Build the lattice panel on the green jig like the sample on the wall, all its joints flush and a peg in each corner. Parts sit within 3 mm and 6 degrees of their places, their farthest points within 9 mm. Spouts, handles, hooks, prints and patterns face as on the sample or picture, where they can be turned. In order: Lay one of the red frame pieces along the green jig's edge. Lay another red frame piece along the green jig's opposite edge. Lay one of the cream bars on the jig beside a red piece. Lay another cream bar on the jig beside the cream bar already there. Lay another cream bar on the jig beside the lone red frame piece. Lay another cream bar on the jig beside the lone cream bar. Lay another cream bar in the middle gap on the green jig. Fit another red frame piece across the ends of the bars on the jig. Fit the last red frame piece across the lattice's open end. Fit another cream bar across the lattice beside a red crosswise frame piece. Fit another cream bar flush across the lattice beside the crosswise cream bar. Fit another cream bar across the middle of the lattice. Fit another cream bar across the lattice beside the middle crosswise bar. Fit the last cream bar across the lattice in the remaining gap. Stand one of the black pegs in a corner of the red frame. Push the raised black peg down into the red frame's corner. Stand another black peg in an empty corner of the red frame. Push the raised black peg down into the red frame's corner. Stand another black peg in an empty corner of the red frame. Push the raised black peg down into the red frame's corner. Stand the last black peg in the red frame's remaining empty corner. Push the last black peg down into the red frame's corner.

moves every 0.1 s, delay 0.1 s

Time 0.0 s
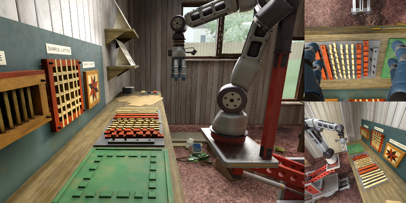C513 R534520477501600500499500400126t518426647i518574647m482574647r482426647e620440441

hold
R500502500t500504500i500496500m500496500r500504500
R500504500t500507500i500493500m500493500r500507500
R498509499t500510500i500490500m500490500r500510500
R494514498t500510500i500490500m500490500r500510500
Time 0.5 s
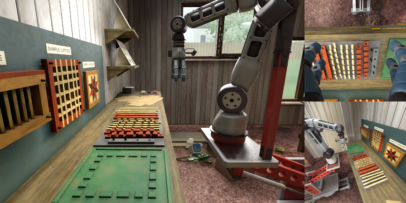C513 R534521477501600500499500400120t518432647i518568647m482568647r482432647e619440441

R488520497t500508500i500490500m500490500r500510500
R481524495t500506500i500490500m500490500r500510500
R474526493t500505500i500489500m500489500r500511500
R469526492t500506500i500489500m500489500r500511500
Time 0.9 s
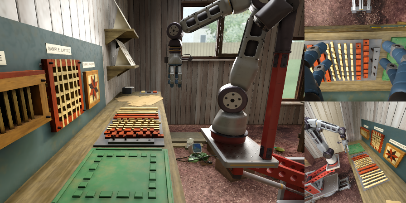C513 R528530475501600500499500400097t518442647i518555647m482555647r482445647e614438444

R467526491500499501500t500507500i500489500m500489500r500511500
R466526491t500508500i500489500m500489500r500511500
R466526491t500508500i500489500m500489500r500511500
R466526491t500508500i500489500m500489500r500511500
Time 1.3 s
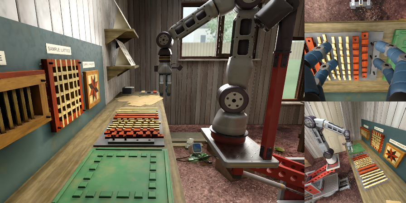C513 R515541472501600500500500400075t518451647i518542647m482542647r482458647e599436450

R466526491t500508500i500489500m500489500r500511500
R466526491t500508500i500489500m500489500r500511500
R466526491t500509500i500494500m500494500r500506500
R467526491500499501500t500510500i500496500m500496500r500504500
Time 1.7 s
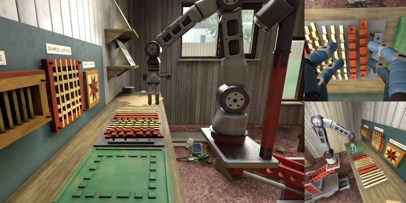C513 R501551468501600500500500400052t518461647i518529647m482529647r482471647e581437454

R466526490t500511500
R467526491t500505499i500491498m500491498r500509498
R467526491t500513496i500479493m500479493r500521493
R466526491t500502500i500499500m500499500r500501500
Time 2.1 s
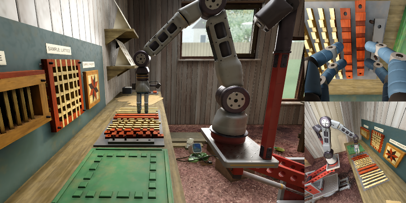C513 R487562465501600500501500400034t518472646i518523646m482523646r482477646e564441455

R466526490500499500500i500507502m500507502r500493502
R467526491i500512503m500512503r500488503
R469526492
R472526492
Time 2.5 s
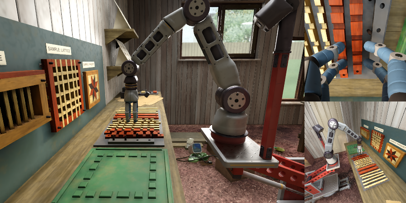C513 R474573461501600500502500400034t518474647i518525647m482525647r482475647e547447455

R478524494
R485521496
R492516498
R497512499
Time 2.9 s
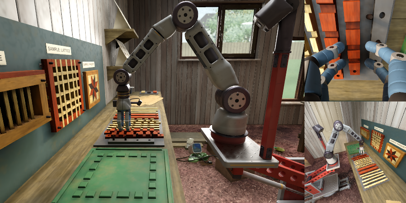C513 R466582459501600500502500400036t518474647i518526647m482526647r482474647e535454454

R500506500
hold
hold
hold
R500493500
